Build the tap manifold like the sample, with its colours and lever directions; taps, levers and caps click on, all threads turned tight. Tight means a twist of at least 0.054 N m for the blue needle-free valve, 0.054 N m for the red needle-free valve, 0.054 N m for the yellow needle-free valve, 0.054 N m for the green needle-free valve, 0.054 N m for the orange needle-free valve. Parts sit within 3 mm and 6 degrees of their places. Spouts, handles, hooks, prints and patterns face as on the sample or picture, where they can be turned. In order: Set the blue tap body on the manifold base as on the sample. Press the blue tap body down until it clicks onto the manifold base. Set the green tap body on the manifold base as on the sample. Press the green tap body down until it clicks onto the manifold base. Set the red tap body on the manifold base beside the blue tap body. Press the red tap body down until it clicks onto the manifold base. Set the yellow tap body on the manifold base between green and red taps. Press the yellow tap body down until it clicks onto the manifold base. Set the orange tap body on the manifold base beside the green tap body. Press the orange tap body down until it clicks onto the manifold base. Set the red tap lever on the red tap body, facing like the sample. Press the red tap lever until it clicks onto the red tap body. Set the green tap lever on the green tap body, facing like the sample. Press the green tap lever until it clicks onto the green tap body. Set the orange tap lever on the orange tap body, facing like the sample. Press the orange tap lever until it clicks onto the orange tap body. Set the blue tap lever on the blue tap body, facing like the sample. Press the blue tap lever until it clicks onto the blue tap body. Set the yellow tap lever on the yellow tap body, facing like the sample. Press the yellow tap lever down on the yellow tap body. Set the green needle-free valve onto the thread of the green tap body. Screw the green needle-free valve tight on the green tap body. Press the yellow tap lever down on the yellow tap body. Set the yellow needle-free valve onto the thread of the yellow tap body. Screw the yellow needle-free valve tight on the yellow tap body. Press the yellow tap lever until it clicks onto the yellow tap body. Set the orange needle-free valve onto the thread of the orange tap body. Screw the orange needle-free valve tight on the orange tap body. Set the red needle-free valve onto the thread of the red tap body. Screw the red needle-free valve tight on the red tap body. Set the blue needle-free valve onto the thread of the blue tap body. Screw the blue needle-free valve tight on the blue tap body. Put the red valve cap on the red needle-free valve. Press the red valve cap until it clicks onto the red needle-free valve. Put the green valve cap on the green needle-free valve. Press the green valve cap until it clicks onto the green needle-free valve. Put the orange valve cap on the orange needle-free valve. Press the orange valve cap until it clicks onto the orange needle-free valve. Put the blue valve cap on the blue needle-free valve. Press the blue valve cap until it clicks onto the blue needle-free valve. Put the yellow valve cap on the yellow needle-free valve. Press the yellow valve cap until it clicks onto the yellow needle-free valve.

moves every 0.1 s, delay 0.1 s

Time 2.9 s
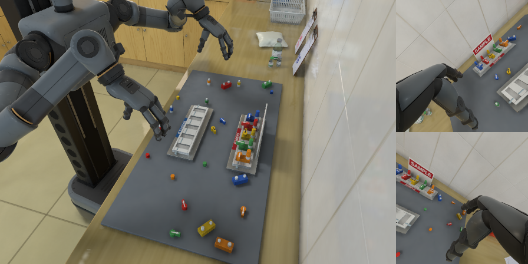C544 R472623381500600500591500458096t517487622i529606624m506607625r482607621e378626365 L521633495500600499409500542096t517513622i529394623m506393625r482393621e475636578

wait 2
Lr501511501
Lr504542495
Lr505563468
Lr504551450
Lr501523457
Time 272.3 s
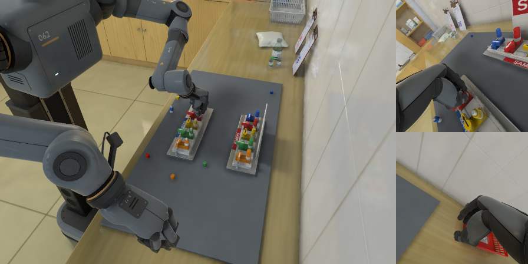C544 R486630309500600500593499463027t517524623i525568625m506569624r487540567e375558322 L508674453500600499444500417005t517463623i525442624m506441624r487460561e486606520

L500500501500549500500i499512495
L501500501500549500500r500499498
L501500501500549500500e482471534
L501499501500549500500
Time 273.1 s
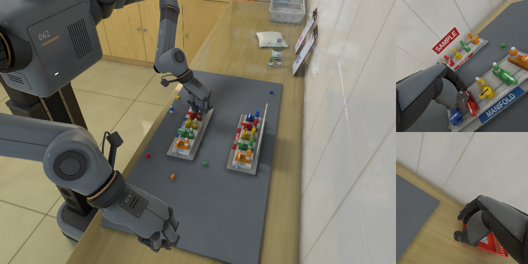C544 R486630310500600500593499464027t517524623i525568625m506569624r487540567e375558322 L507674454500600500411500545005t517463623i525442624m506441624r487458557e473584544

R500500499 L501500500499544500500
L502499500500538500500
L502499499499524500500
L502499498499512500500
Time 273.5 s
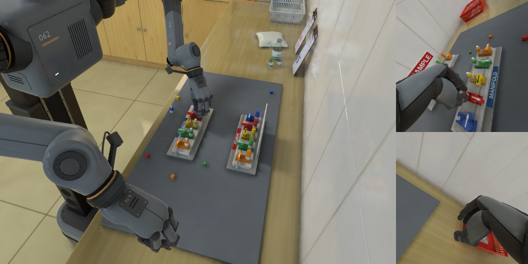C544 R486630309500600500593499463027t517524623i525568625m506569624r487540567e375559322 L507674454501600501456500590005t517463623i525442624m506441624r487458557e472575545

L502499498500508500500
L502499498500508500500
L502499498500507501500e505491494
L502499498500507501500
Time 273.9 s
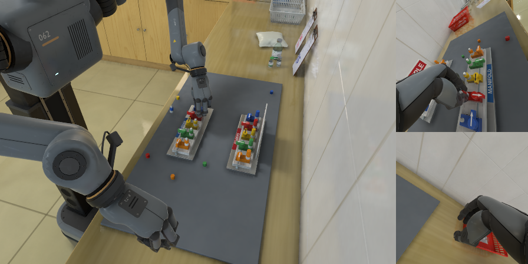C544 R486630310500600500593499463027t517524623i525568625m506569624r487540567e375559322 L507674454501600500471500596005t517463623i525442624m506441624r487458557e474571542

L501499497500507500500
L502499497500507500500
L500499496499508501500e511483481
L500499496500508500500e514475471
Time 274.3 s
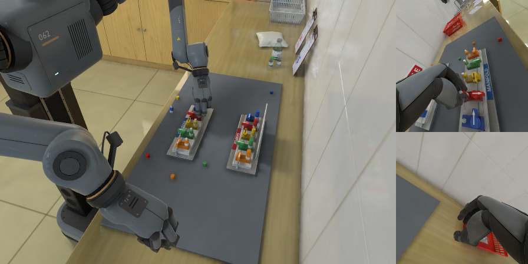C544 R486630310500600500593499463027t517524623i525568625m506569624r487540567e375558322 L507674454500600500482500598005t517463623i525442624m506441624r487458557e477566538

L502500496501507499500e510484479
L503500495501507499500e500511505
L503499498500510500500t502473488r500499500e493528521
L504499500500517500500
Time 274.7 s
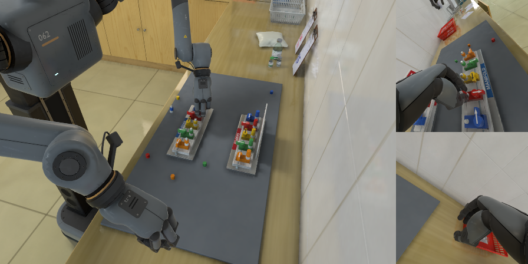C544 R486630309501600500593499464027t517524623i525568625m506569624r487540567e375558322 L507674454501600501493499600005t518464623i524443624m506443623r487458557e479562533

L503499499500523500500
L503499498500525501500
L503499497500530501500
R501500501 L502499498500538500500t500474489
